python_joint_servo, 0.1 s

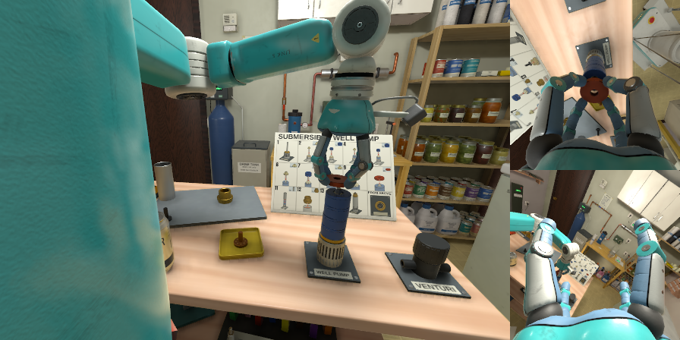R joints 75 13 -2 122 64 -84 125, 370 14 598, 31 95 -7, 91 -32 -25, 126, tips 0 -73 123, 72 0 123, 0 72 123, -72 0 123. L joints 56 65 -46 114 -97 99 -42, 421 304 179, 0 2 -100, -13 -99 -2, 37, tips 0 24 123, 26 0 123, 0 -27 123, -25 0 123. Torso joints 432. Base. Head 60 19. Camera 124 80 309, 48 82 -33, 86 -51 0
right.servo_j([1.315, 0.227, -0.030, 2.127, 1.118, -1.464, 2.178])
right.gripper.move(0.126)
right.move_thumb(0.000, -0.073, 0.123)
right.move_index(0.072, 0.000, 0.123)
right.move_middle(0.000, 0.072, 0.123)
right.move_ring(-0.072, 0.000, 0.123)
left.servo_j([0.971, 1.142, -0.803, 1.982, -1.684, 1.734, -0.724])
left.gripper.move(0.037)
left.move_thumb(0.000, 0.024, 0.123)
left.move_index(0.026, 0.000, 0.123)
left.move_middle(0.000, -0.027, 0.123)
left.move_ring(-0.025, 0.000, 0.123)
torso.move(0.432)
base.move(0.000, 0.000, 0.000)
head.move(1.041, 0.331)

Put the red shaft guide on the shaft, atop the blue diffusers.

left.servo_j([0.977, 1.126, -0.811, 1.969, -1.694, 1.734, -0.722])
left.gripper.move(0.023)
left.move_thumb(0.000, 0.018, 0.121)
left.move_index(0.019, 0.000, 0.121)
left.move_middle(0.000, -0.019, 0.120)
left.move_ring(-0.017, 0.000, 0.120)
